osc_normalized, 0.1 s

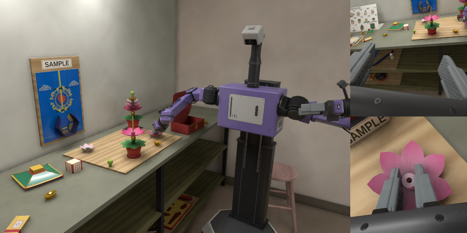R 175 -601 842, -23 -67 -71, -94 33 0, 21. L 427 335 1200, 29 -94 -15, -91 -23 -35, 94. Camera 1512 511 1446, -78 -56 -27, -58 81 2

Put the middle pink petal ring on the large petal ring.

[0.001, -0.001, 0.010, 0.000, 0.000, 0.000, 0.67, 0.000, 0.000, 0.000, 0.000, 0.000, 0.000, -1.00]
